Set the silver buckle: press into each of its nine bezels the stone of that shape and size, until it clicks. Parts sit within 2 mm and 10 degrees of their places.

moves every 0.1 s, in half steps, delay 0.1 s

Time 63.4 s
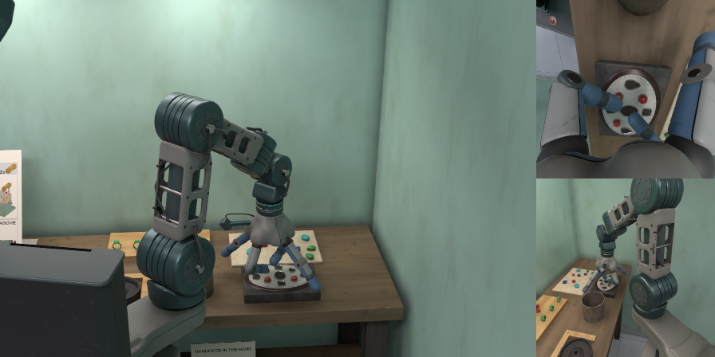C525 R502726619500600500558500581018t500482627i622500640m500518627r377500639e465619573

R516486585500492500500
R516490595500492500500t500499501
R518494600501492498500
R519498601501492498500
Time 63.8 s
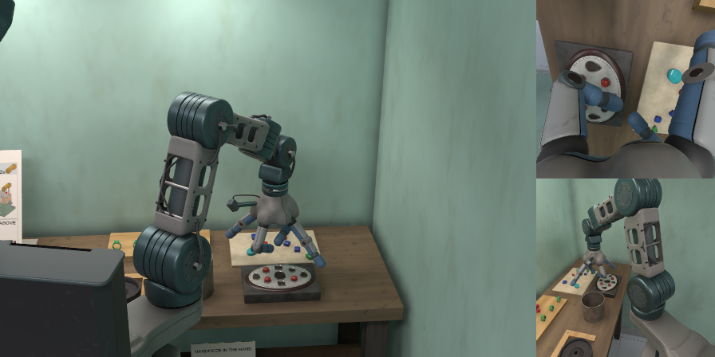C525 R506723640500600499553501585018t500482628i624500638m500518627r376500638e470624589

R519500601503492499500
R521502600503492499500
R518502596501492498500
R516506585501492498500
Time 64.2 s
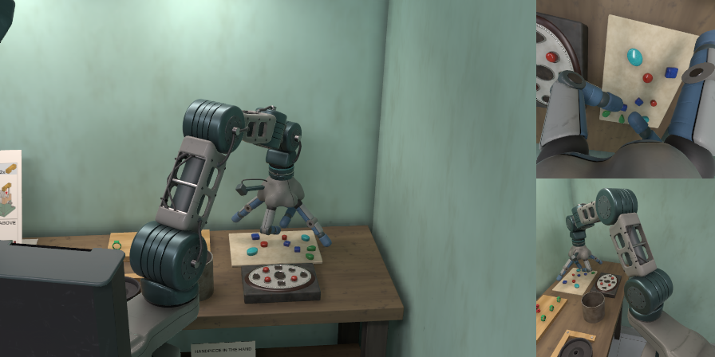C525 R510723659500600499549501587018t500482627i624500638m500518627r376500638e474631600

R513508569503494499500
R511508547
R505508529503498499500
R502506515
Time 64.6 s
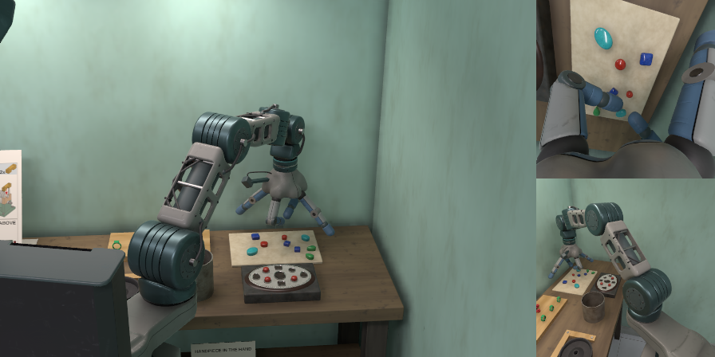C525 R512725673500600499545501589018t500482627i624500638m500518627r376500638e477643612

hold
hold
hold
R500510500
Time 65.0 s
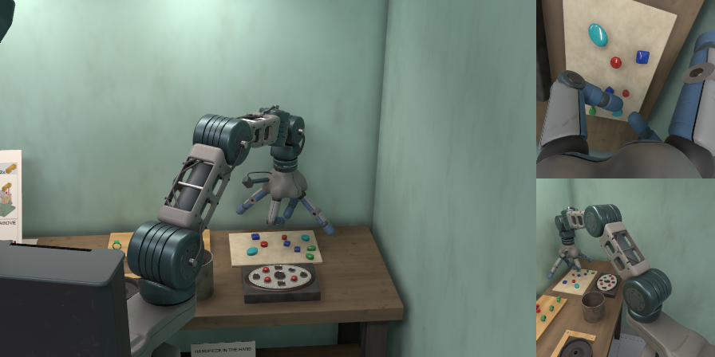C525 R512725673500600500545500589018t500482627i624500638m500518627r376500638e477643612

R500522500
R501534498
R503540499500502500500
R502538501
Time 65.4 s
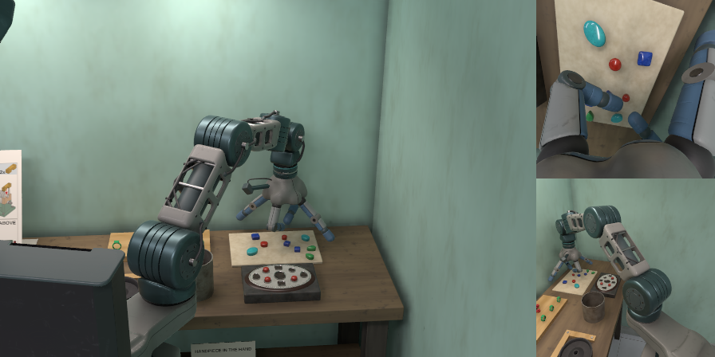C525 R512731673500600500545500589018t500482627i624500638m500518627r376500638e478644613

R500532500
R498524499
R500516500
R500508500
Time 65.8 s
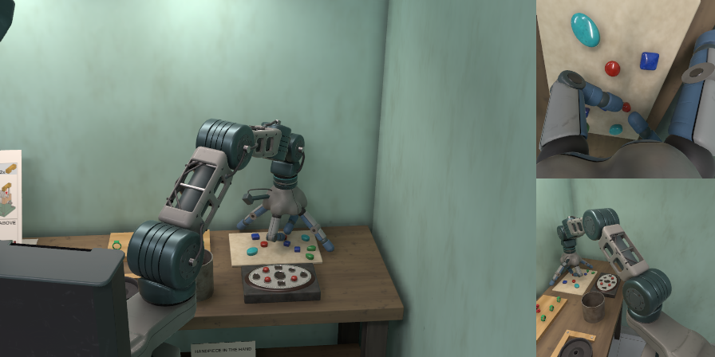C525 R513737673500600500546500589018t500482627i624500638m500518627r376500638e479646615

R500502500
hold
Rt500505500m500495500
hold
Rt500505500m500495500
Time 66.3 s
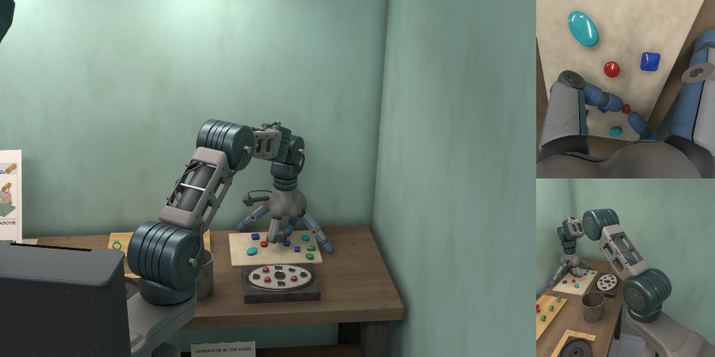C525 R513738673500600500546500589014t500484628i624500638m500517628r376500638e479647615

Rt500505500m500495500
Rt500500499m500499499
Rt500501498i497500503m500498497r503500503
Ri493500506m500497496r507500506
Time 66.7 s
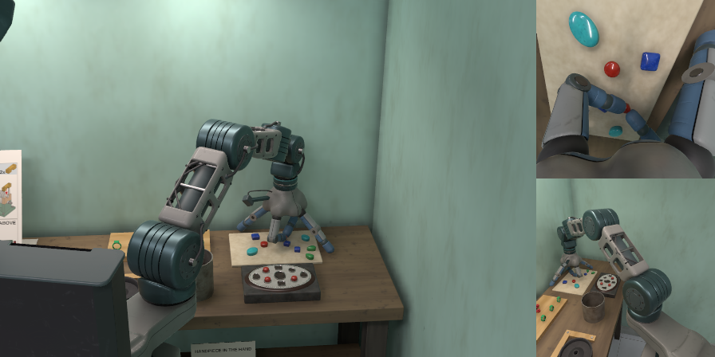C525 R513737673500600500546500589008t500487628i624500638m500514628r376500638e479647615

Rt500502499
Ri493500506m500498499r507500506
Ri493500505r507500505
Ri493500505r507500505
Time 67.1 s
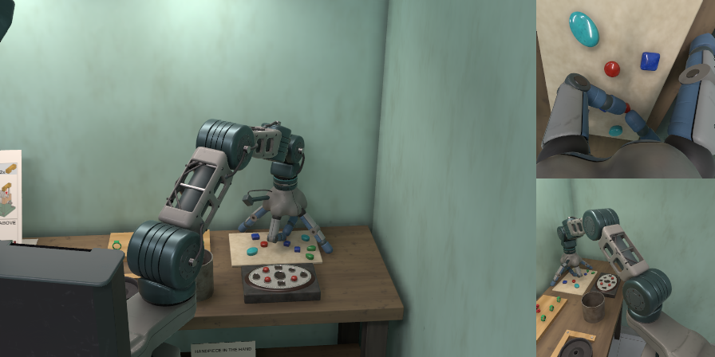C525 R513737673500600500546500589006t500488627i620500642m500513626r380500642e479647615

R500502500i493500505r507500505
R498496499i493500505m500498499r507500505
R498486496i493500505r507500505
R495474490i493500505r507500505
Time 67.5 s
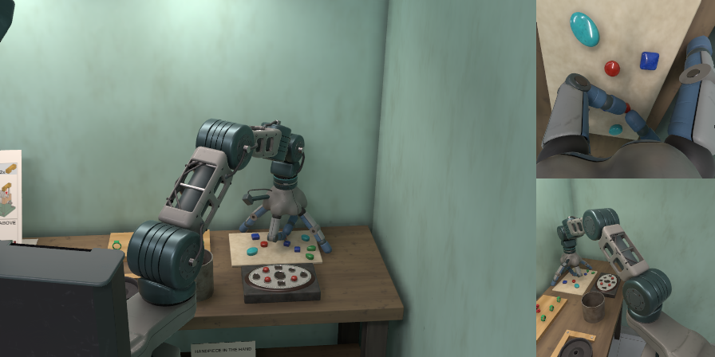C525 R513736673500600500546500589006t500488627i616500645m500513627r384500644e479646615

R493462481i493500504r506500504
R492454467i496500503
R493454451500502500500i498500501
R497458430i501500500m500499499r501500500
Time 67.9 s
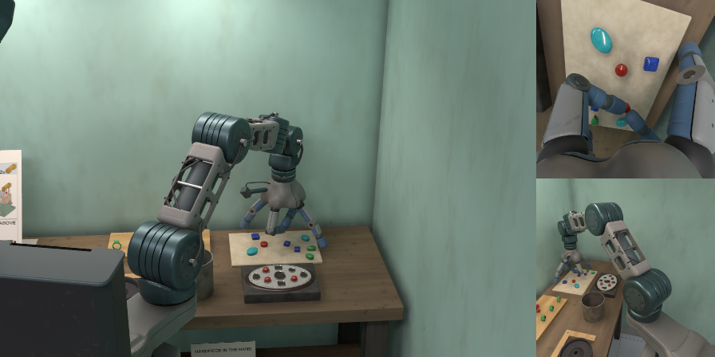C525 R511728668500600500546500589006t500488627i608500650m500513627r392500650e476637607

R500466413497504501500i501500499r499500500
R505476404
R510488400499504502500i501500499r499500499
R516496402
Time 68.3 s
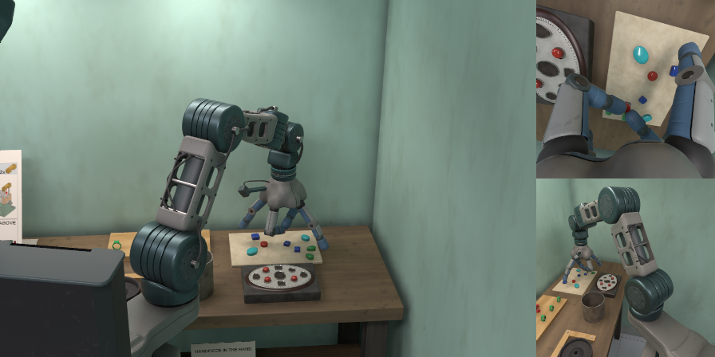C525 R511722652500600500548500588006t500488627i608500650m500513627r391500650e474629597

R517504405
R515510420497502501500
R512514435498504499500
R509518459
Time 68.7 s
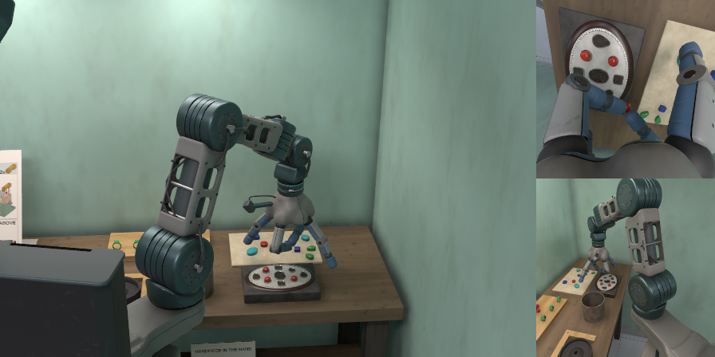C525 R514722632500600500549500587006t500488627i609500649m500513627r391500649e473623584

R503518476
R501512491
hold
hold
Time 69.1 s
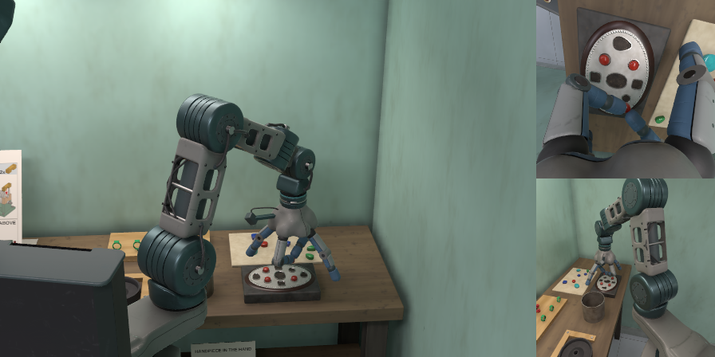C525 R515726626500600500550500586006t500488627i609500649m500513627r391500649e473622581

hold
R500510500i502500499m500498499r498500499
R500518500t500503497i501500500m500495496r499500500
R500522500t500505496i496500502m500492494r503500502
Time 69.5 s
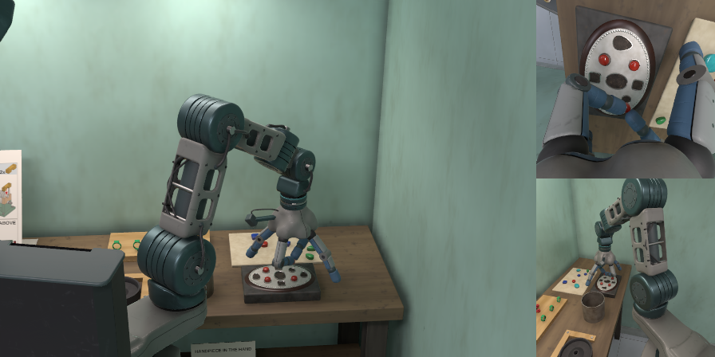C525 R515727626500600500550500586006t500488627i610500649m500513627r390500649e474623581

R500518500i494500504m500492493r506500504
R500516500i494500504r507500504
R500512500i493500504r507500504
R500510500i495500502r507500504
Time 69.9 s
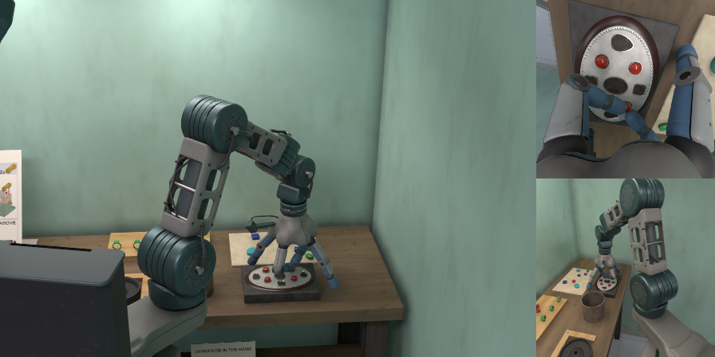C525 R515731626500600500550500586006t500488627i604500653m500512627r396500653e475624583

R498510499i497500501r506500503
R499514497499500502500i497500501
R499516497i497500502
R499520497
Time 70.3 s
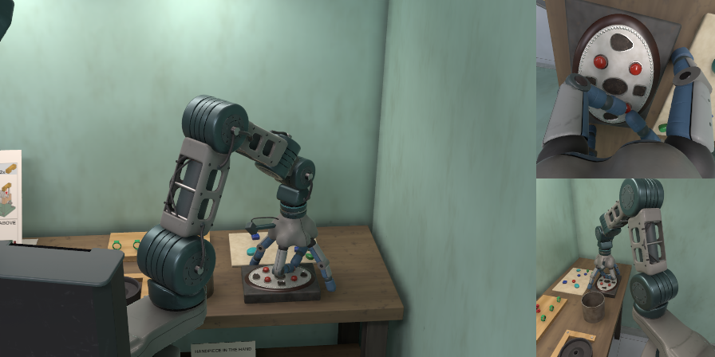C525 R515732626500600500550500586006t500488626i600500654m500513626r402500655e476624584

R498520496
R498520496
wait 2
Rt500502499m500495498
R499516497t500500501m500500501
Rt500498500m500502500
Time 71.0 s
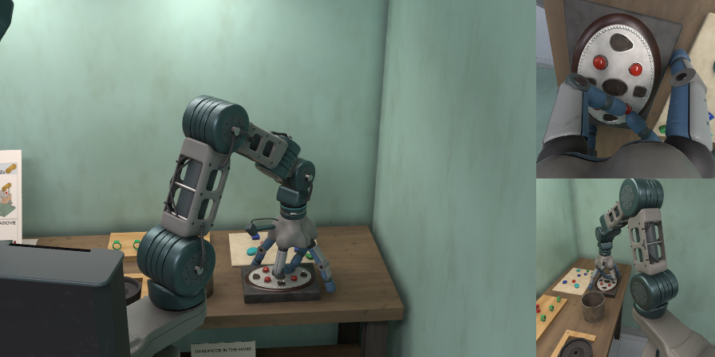C525 R515732626500600500550499586006t500488624i598500656m500513624r402500656e476624584

R499510497t500496501m500504501
R498504499t500496501
R500498500
R500492500
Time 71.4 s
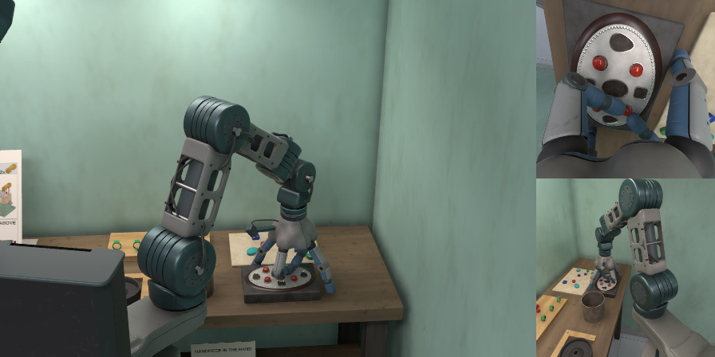C525 R515733626500600500550500586012t500485624i598500656m500516623r402500656e476624584

R500488500m500500501
R500482500t500499501i503500498r497500498
R500478500t500497502i514500492m500502502r486500492
R501476506i515500491r482500489
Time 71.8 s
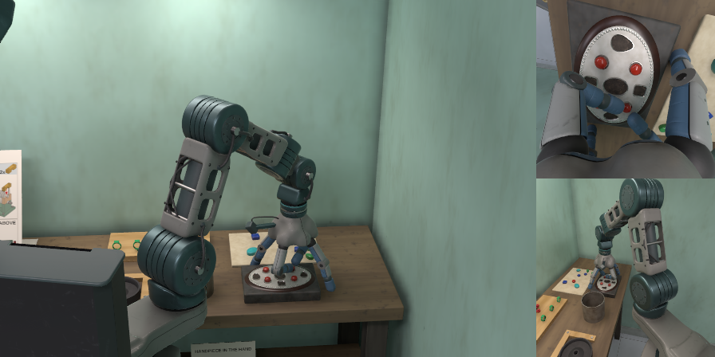C525 R515730626500600500550500586014t500484625i599500655m500517625r401500655e475623583

R500478514500498500500t500497502i515500491m500503502r484500490
R498478534500494500500i512500491r489500492
R496478552500490500500i511500491m500501501r492500494
R496482575501484503500r493500495
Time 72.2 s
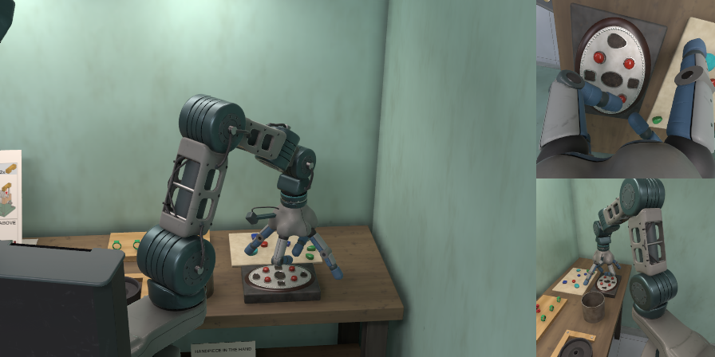C525 R515726629500600500549500587020t500481627i615500646m500519626r384500645e474623583

R495488591501478503500i505500495r495500496
R496494601501474503500r497500497
R494498600503474502500
R497504588503478502500r499500499
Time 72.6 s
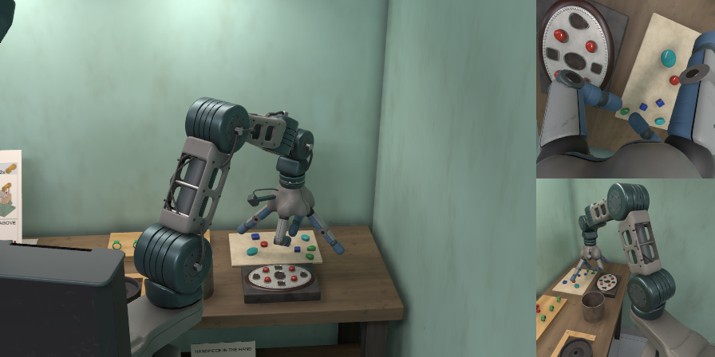C525 R514723648498600500535501594020t500480627i623500639m500520627r377500639e477629594

R497508573502482501500
R498510553502488501500
R499512532502494501500
R502508513
